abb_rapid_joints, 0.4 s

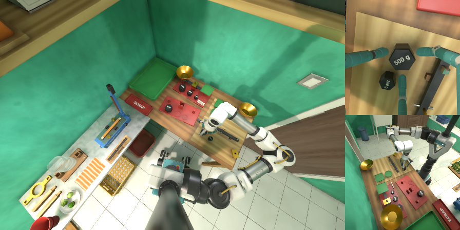R joints 91 56 -80 122 -89 97 -80, 406 -169 59, 0 0 -100, 83 -55 0, 56, tips 0 -35 199, 29 17 200, -30 17 200. Torso joints 276. Camera 120 7 936, 37 11 -92, 26 -96 -1
MoveAbsJ [91.3,55.6,-79.9,122.3,-89.0,97.0,-80.0], vmax, fine, tool0;
g_MoveTo 56.4;
Set_thumb [0.0,-34.6,199.4];
Set_index [29.5,17.3,200.0];
Set_middle [-30.4,17.3,199.7];
Set_torso [275.6];

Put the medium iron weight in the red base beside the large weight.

MoveAbsJ [89.0,55.9,-80.9,122.6,-91.7,95.2,-80.2], vmax, fine, tool0;
g_MoveTo 40.5;
Set_thumb [0.0,-26.5,199.4];
Set_index [21.6,12.7,200.0];
Set_middle [-22.7,13.1,199.7];
